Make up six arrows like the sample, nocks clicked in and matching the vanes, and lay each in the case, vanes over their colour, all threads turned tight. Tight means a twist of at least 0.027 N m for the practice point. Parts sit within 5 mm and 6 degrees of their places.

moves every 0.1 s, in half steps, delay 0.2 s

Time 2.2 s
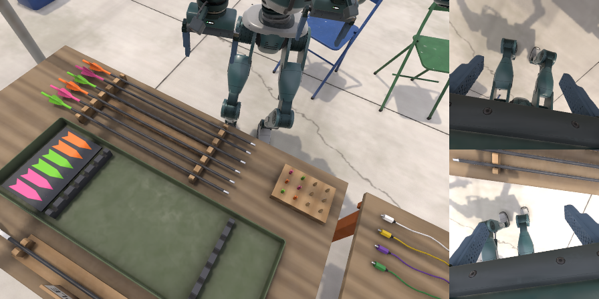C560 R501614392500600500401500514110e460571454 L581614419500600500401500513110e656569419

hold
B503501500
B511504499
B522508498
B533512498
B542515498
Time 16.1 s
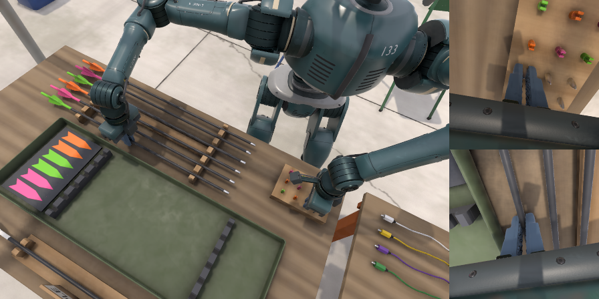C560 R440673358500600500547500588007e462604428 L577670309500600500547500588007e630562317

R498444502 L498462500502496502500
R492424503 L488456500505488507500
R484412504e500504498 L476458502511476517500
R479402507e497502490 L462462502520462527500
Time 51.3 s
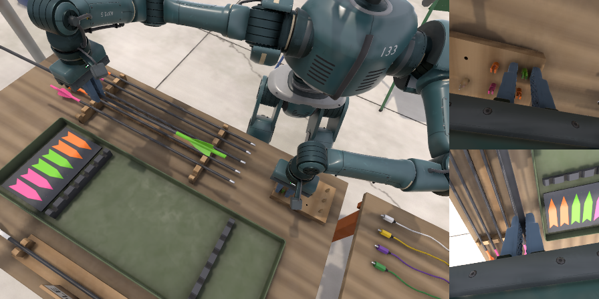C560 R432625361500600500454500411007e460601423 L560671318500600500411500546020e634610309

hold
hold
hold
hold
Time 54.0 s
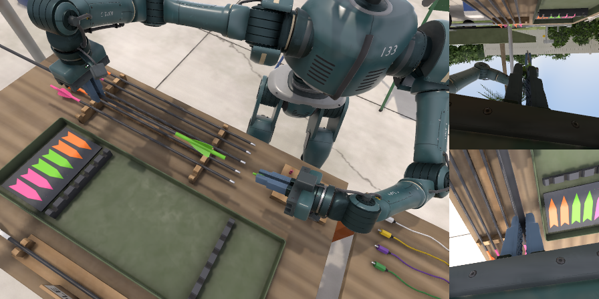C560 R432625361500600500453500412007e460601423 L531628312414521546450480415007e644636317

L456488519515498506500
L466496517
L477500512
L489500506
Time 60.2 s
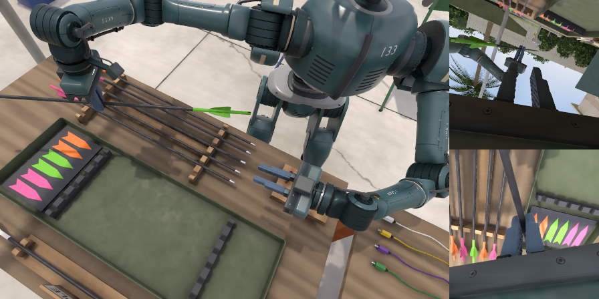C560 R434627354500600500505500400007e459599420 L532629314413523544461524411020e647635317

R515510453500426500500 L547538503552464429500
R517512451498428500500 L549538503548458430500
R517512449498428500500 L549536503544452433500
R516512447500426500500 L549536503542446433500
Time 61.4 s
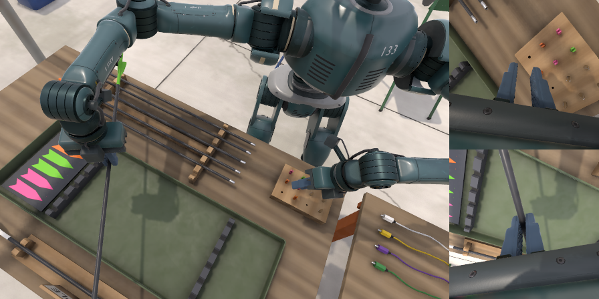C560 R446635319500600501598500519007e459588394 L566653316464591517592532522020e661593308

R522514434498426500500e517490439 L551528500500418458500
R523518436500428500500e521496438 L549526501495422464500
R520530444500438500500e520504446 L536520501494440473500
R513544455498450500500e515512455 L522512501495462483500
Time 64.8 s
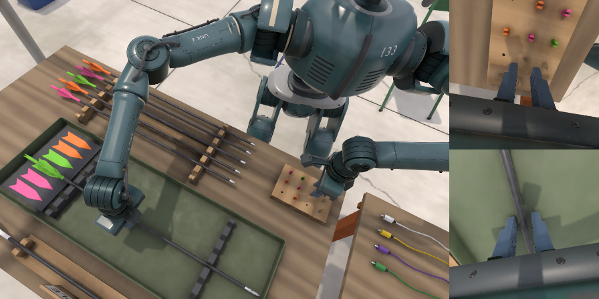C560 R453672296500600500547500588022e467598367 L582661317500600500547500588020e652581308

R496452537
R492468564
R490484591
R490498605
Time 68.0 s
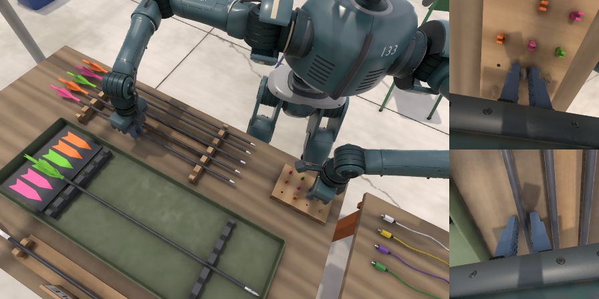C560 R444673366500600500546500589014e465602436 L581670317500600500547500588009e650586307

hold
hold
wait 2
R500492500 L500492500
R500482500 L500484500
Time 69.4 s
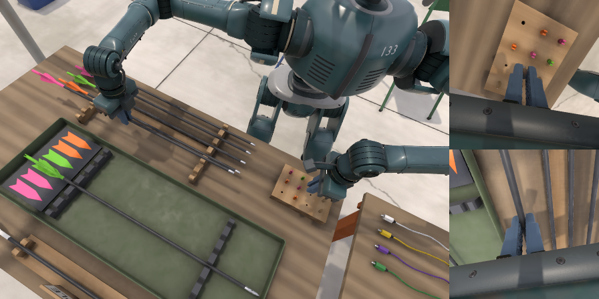C560 R441652365500600500546500589007e465603436 L574656317483598510525494597007e655583308

R470414490 L436460494545446532500e503474508
R474422490 L438460493551448529500e504506499
R480442491 L438458493555452526500e507526493
R487464494 L439456495559456525500e502540490
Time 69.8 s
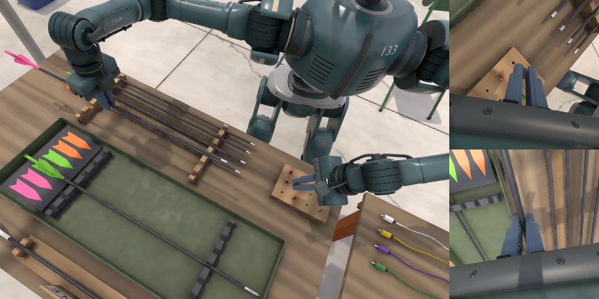C560 R434632362500600500546500589007e462601429 L560648316452584526488464593007e655574310

R494484499 L441458495562460523500e497538490
R498496500 L443456495564464521500e487532492
L443454495568470520500e479530493
L443456495572474519500e471538492
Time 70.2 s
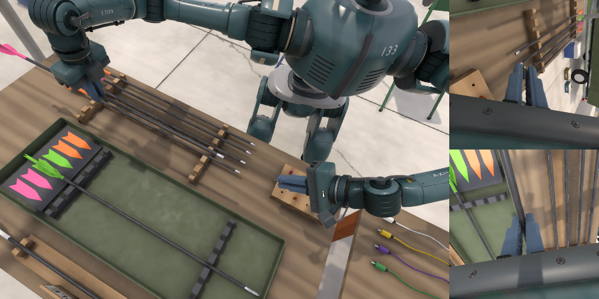C560 R432625361500600500547500589007e460599424 L547639314428558539472425560007e655580309

L444454492571480517500e463536494
L444452492571484517500e459534496
L445458496565488514500e457534498
L446468502552494512500e454534501
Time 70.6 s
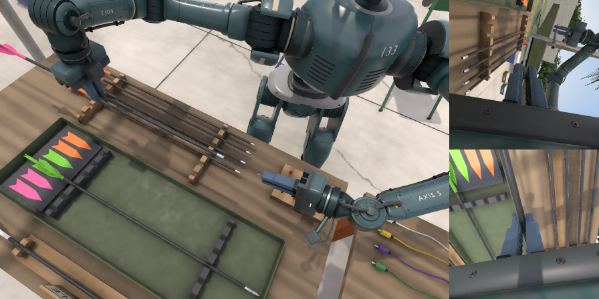C560 R432625361500600500547500589007e460599424 L534628312415523547478403507007e649587307

L449480512533496507500
L452490519517498504500
L464496518
L477500512
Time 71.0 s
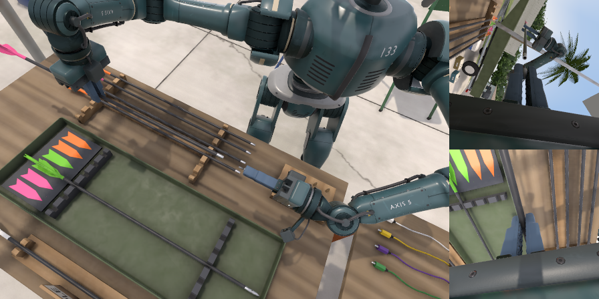C560 R432625361500600500547500589007e460599424 L522623313412501547485405473007e639594307

hold
L498500502
hold
hold
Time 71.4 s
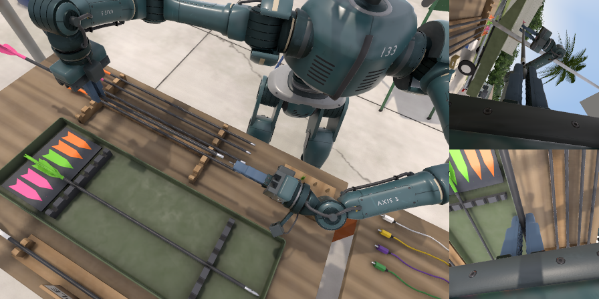C560 R432625361500600500546500589007e460599424 L518622315411500546486405472007e635596308

L498500502
L496500503
L493500505
L493500507
L493500507
L493500505
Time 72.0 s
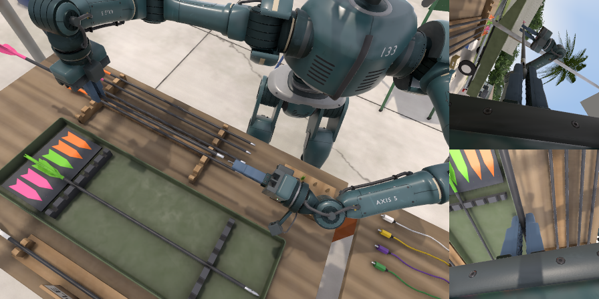C560 R432625361500600500547500589007e460599424 L517622316411500547486405472007e634596308

L493500505
L493500505
L491500505
L491500505
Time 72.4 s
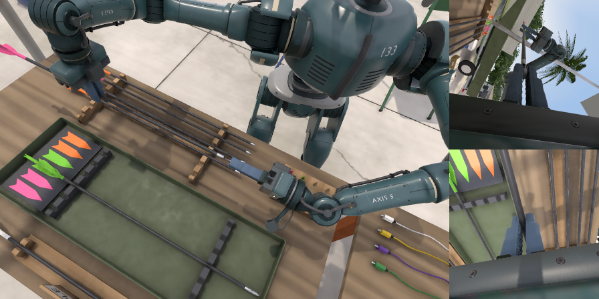C560 R432625361500600500547500589007e460599424 L515622317411500546486405472007e633596308

L493500505
L492500503
L492500503
L492500503
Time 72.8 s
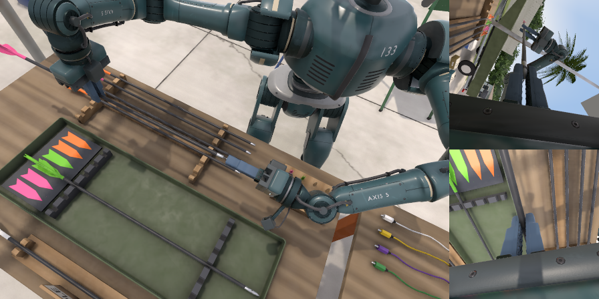C560 R432625361500600500547500589007e460599424 L513622319411500546486405472007e631596308

L494500503
hold
L498500502
hold
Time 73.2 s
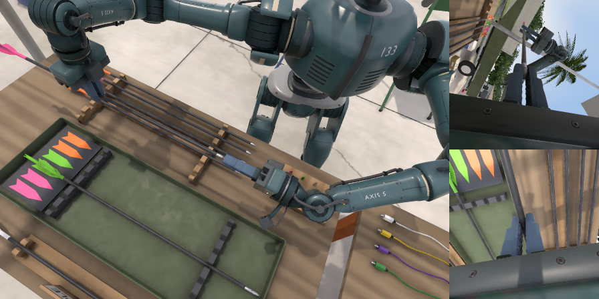C560 R432625362500600500547500588007e460599424 L512622319411500546486405472007e630596309

hold
L498500502457500523500
L498500502412500546500
L498500502397500556500
L498500502397500556500
L498500500397500554500
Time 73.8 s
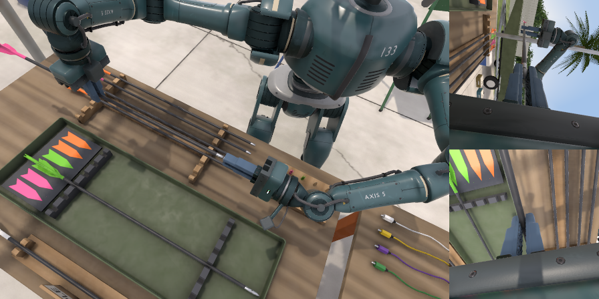C560 R432625362500600500547500588007e460599424 L512622319411500546508401515007e631599309

L498500502395500554500
L498500502395500556500
L498500502395500556500
L498500500395500556500
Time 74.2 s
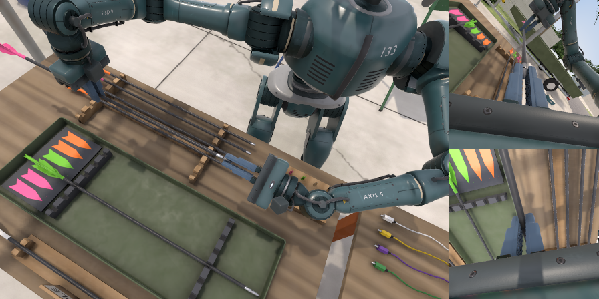C560 R431625362500600500547500588007e460599424 L512622319411500546540451577007e633607309

L498500500397500556500
L498500502397500556500
L498500502395500556500
L498500502395500556500
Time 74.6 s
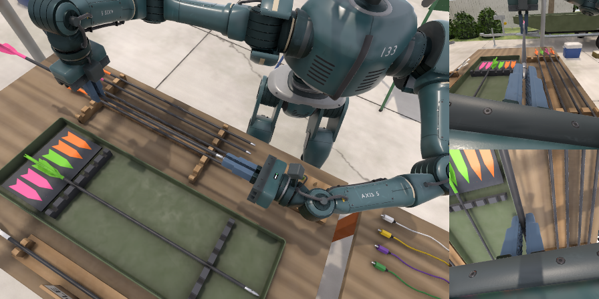C560 R432625362500600500547500588007e460599424 L512622319411500546543537582007e634616310

L498500502395500556500
L498500502397500556500
L498500502395500556500
L498500502395500556500
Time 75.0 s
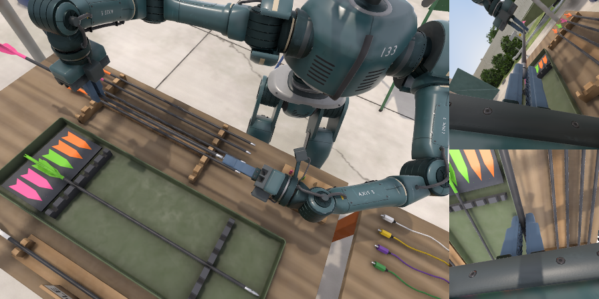C560 R432625362500600500547500588007e460599424 L512622319411500546513596525007e633623313

L498500502397500556500
L498500500397500556500
L498500500395500556500
L498500502395500556500
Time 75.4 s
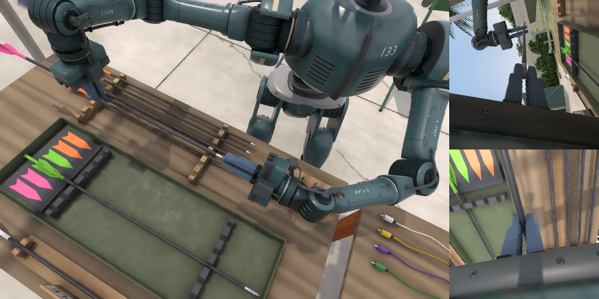C560 R432625362500600500547500588007e460599424 L512622319411500546473582449007e632631316

L500500502397500556500
L498500502397500556500e490518516
L498500502397500554500
L498500502397500554500
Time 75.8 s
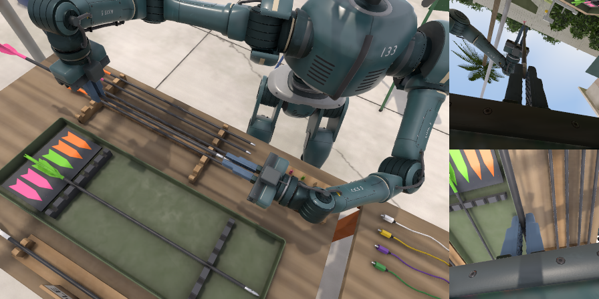C560 R432625361500600500547500588007e460599424 L512622319411500546454506412007e629637320

L498500500397500556500
L498500500397500556500
L498500502397500554500
L498500502397500554500
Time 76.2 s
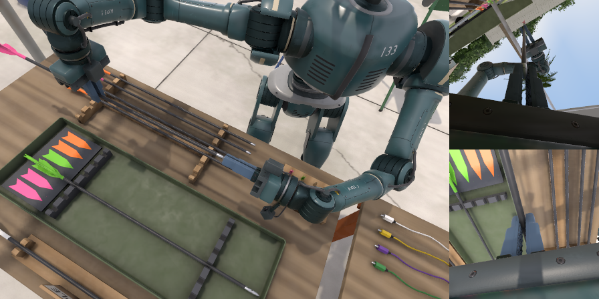C560 R432625361500600500547500588007e460599424 L512622319411500546469426441007e627640324

L498500502403500553510
L498500502440500533508
L498500500479500511500
hold
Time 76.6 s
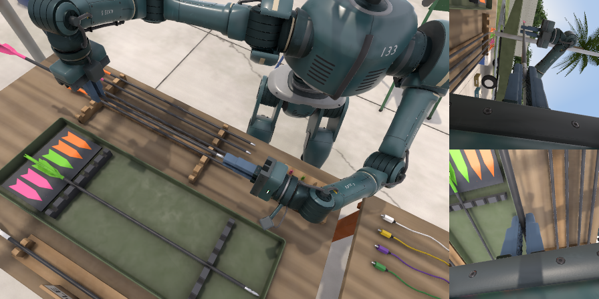C560 R432625361500600500546500589007e460599424 L512622320411500546504400508012e625643327

hold
hold
L500500500545500475500
L502500500588500452500
L502500500601500446500
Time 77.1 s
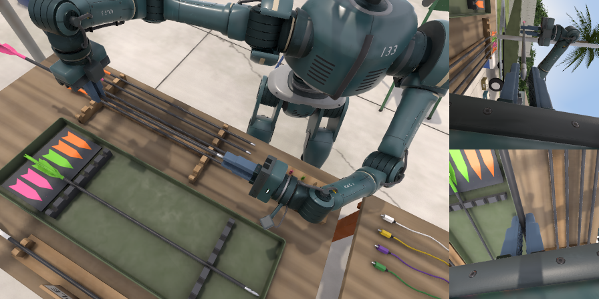C560 R432625361500600500546500589007e460599424 L512622320411500546506401511015e624644327

L500500500603500446500
L500500500603500446500
L500500500603502446500
L500500498605500444500
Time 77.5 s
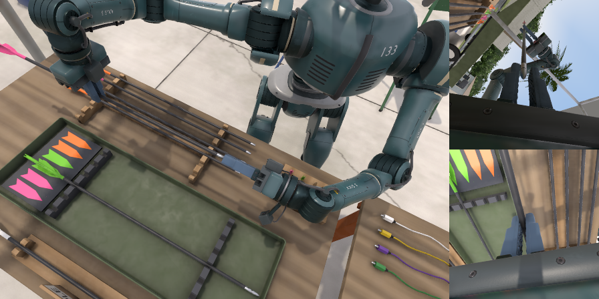C560 R432625361500600500546500589007e460599424 L512622320411500546470423443015e626641324

L502500498603500444500
L502498500601500446500
L500500500601500446500
L500500500603500446500
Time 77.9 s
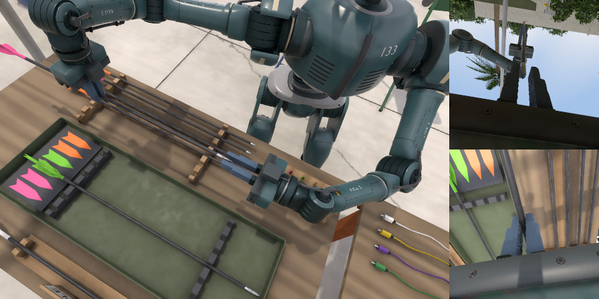C560 R432625361500600500546500589007e460599424 L512622319411500546454503411015e629637321

L500500500603500444500e513468480
L500500500603500444500
L500500500603500446500
L500500500603500446500
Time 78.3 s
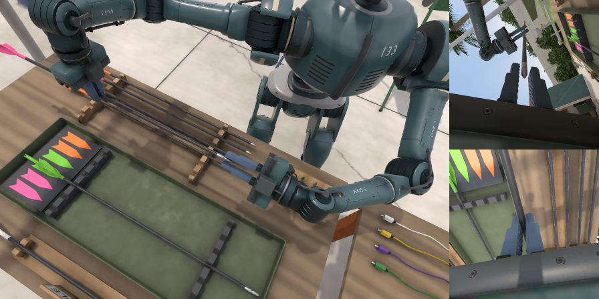C560 R432625361500600500546500589007e460599424 L512622319411500546472579446015e631632317

L502500500603500444500
L502500500603500444500
L500500500603502446500
L500500500601500446500
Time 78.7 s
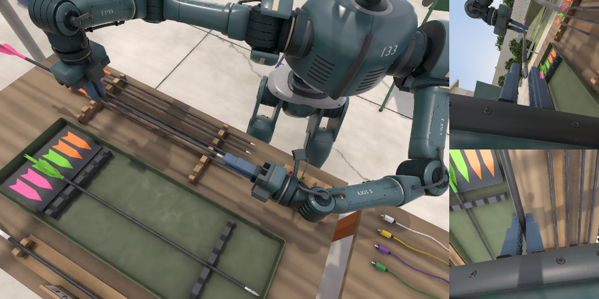C560 R432625361500600500546500589007e460599424 L512622319411500546511597521015e633625314

L500500500603500444500
L500500500603500444500
L500500500601500446500
L500500500603500446500
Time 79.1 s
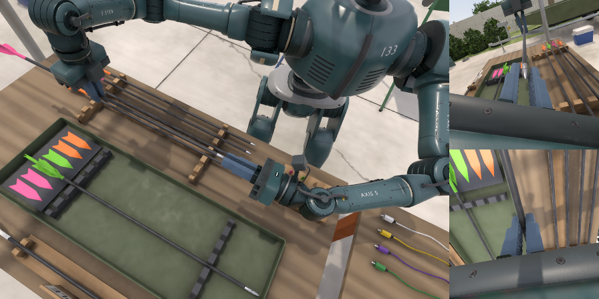C560 R432625361500600500547500589007e460599424 L512622319411500546542541581015e634617311

L500500500603500446500
L500500500601502446500
L500500502603502444500
L500500500601500444500
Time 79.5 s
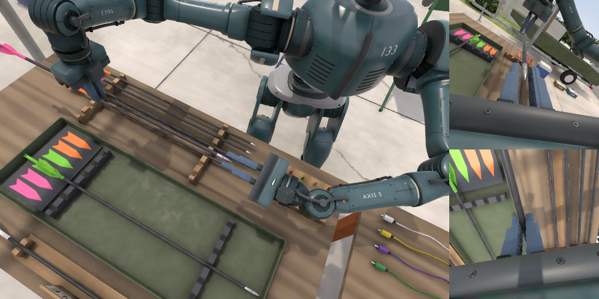C560 R432625361500600500547500589007e460599424 L512622319411500546541455579015e633610309

L500498502603500446500
L500500502603500446500
L500500500595500449485e484458500
L500500498558500469500
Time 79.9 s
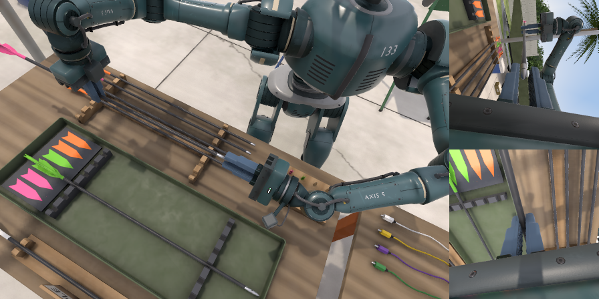C560 R432625361500600500547500589007e460599424 L512622319411500546510402518015e632602309

L500500500519500489500
hold
L500500500500500500500
hold
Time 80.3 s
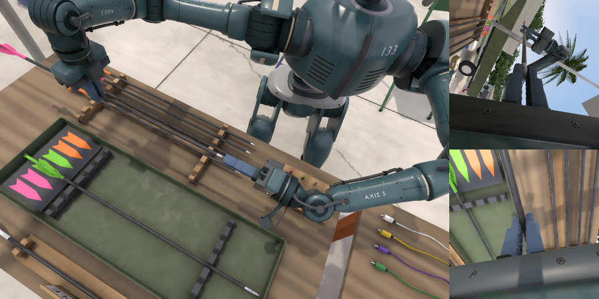C560 R432625361500600500547500589007e460599424 L512622319411500547485405472007e630596309

hold
L500500500455500525500
L500500500412500548500
L500500500399500554500
L500498500397500554500
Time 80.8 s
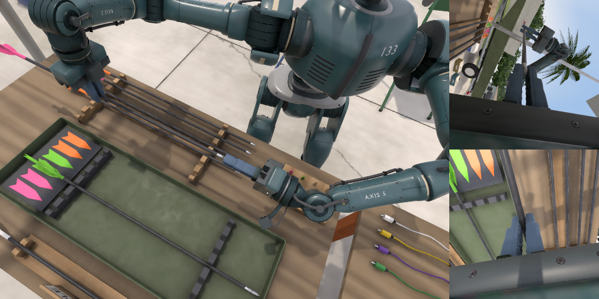C560 R432625361500600500547500589007e460599424 L512622319412500547493401486007e630598309

L500500500397500556500
L500500500397500556500
L500500500399500554500
L500500500397500556500
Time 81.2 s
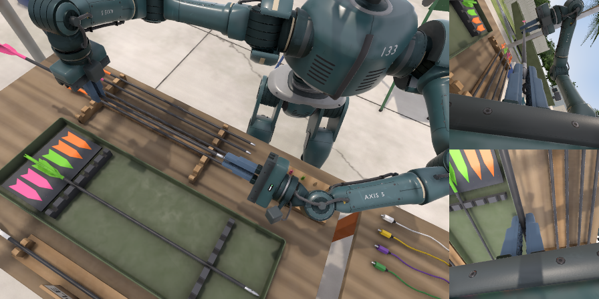C560 R432625361500600500547500588007e460599424 L512622319412500547531426559007e633605309

L500500500397500556500
L500500500399500554500
L500500500399500554500
L500500500397500556500
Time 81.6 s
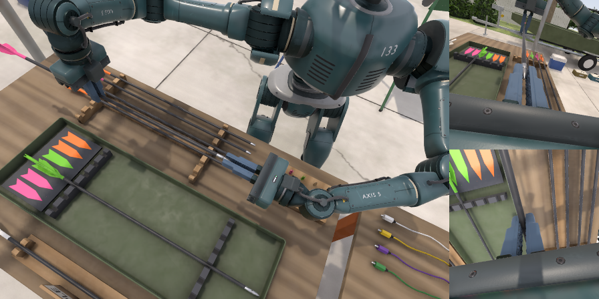C560 R432625361500600500547500588007e460599424 L512622319411500546546506588007e634613310

L500500500397500556500
L500500500397500556500
L500500502399500554500
L500500502397500554500
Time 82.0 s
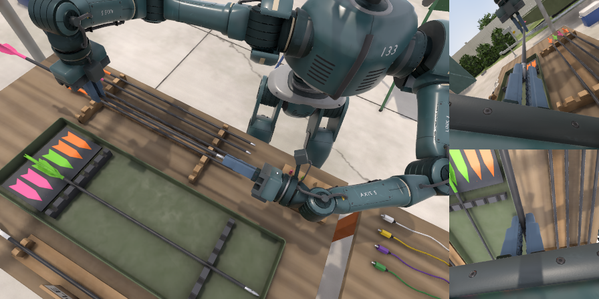C560 R432625361500600500547500588007e460599424 L512622319411500546527582551007e634621312

L500500500397500556500
L500500500397500556500e492526513
L500500500397500554500
L500500500397500554500
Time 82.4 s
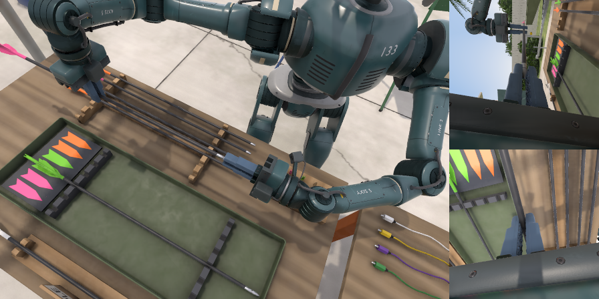C560 R432625361500600500547500588007e460599424 L512622319411500546487596476007e633629315

L500500500397500556500
L500500500397500556500
L500500500395500554500
L498500500399500554500
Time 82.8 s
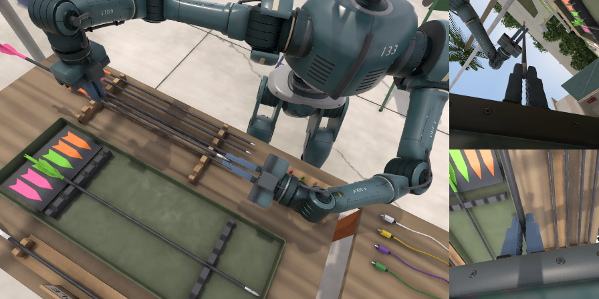C560 R432625361500600500547500588007e460599424 L512622319411500546457539418007e631634319

L498500500397500554500
L500500500397500554500
L500500502397500556500
L500500500397500556500
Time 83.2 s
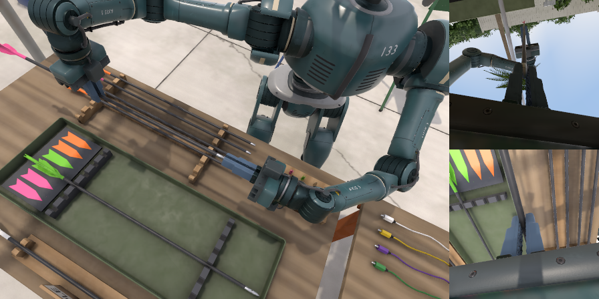C560 R432625361500600500547500588007e460599424 L512622319411500546459452422007e628639323

L500500500397500554500
L500500500405500551510
L500500500442500531508
L498498500479500511500
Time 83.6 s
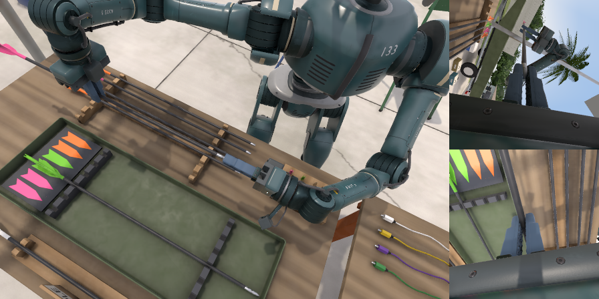C560 R432625361500600500547500588007e460599424 L512622319411500546492401485007e625643326

hold
L500500500
hold
hold
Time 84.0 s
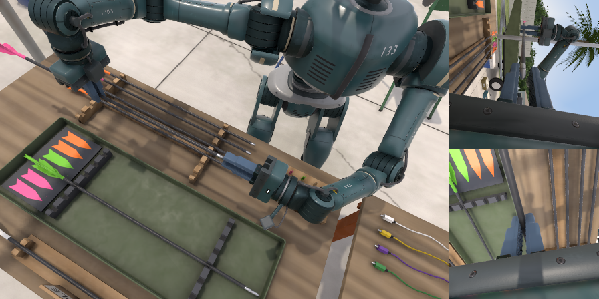C560 R432625361500600500547500589007e460599424 L512622319411500547506401512015e624643327

L500500500545500475500
L500500500588500452500
L500500500601500446500
L500500500603500446500
L500500500603500446500
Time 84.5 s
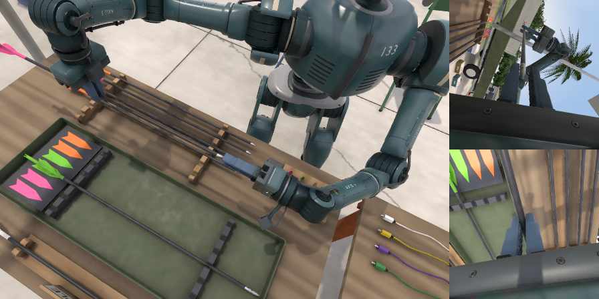C560 R432625361500600500546500589007e460599424 L512622319411500546484406469015e625642326

L500500500603500444500
L502500500603500444500e515476478
L502500500603500446500
L500500500603500446500
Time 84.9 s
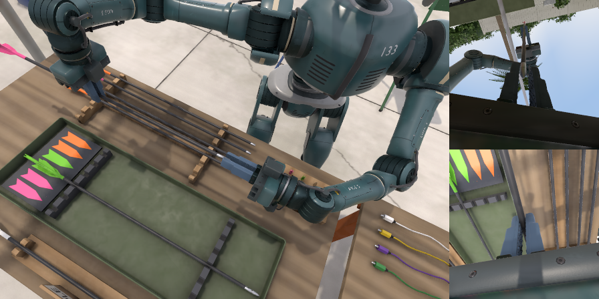C560 R432625361500600500546500589007e460599424 L512622319411500546456469416015e628639323

L500500500603500444500
L500500500603500444500
L500500500605500444500
L500500500603500446500
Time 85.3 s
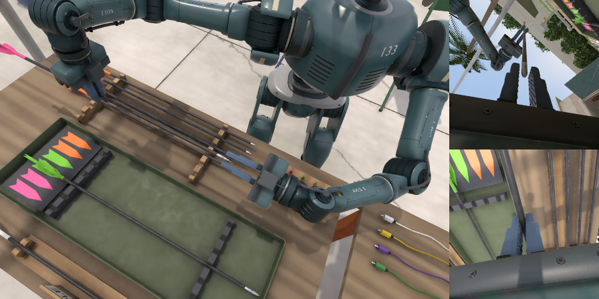C560 R432625361500600500547500589007e460599424 L512622319411500546461555426015e631634319

L500500500603500446500
L500500500603500446500
L500500500603500444500
L500500500601502444500
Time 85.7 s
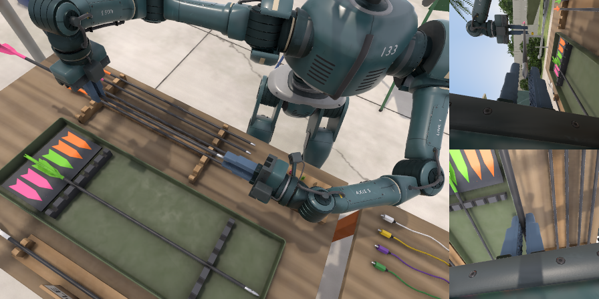C560 R432625361500600500547500589007e460599424 L512622319411500546496600492015e632628315

L500500500603502444500
L500500500603500446500
L500500500601500446500
L502500500603500444500
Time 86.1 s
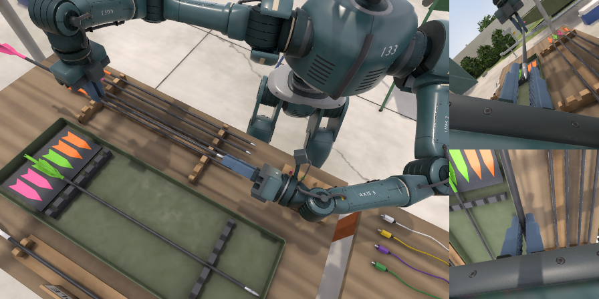C560 R432625361500600500546500589007e460599424 L512622319412500547534569564015e633621312

L502500500603500444500
L500500500601500446500
L500500500603500444500
L500500500603500444500
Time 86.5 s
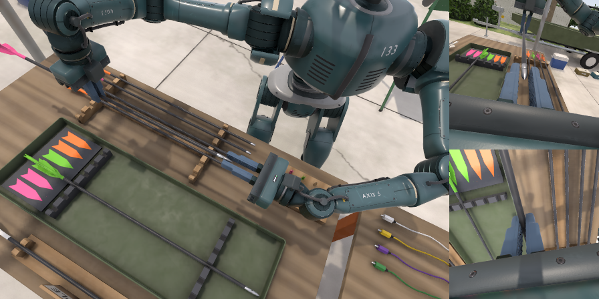C560 R432625361500600500547500589007e460599424 L512622319411500546546487588015e634613310

L500500500603500446500
L500500500603500446500
L500500500603502446500
L498498502601502446500e484460500
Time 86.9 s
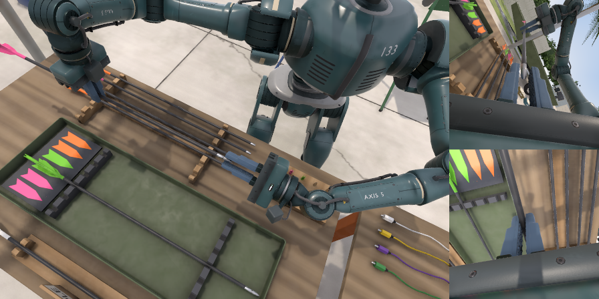C560 R432625361500600500547500589007e460599424 L512623319411500546524414545015e633606309

L498500500595500449485
L500500500558500469500
L500500500521500489500
hold
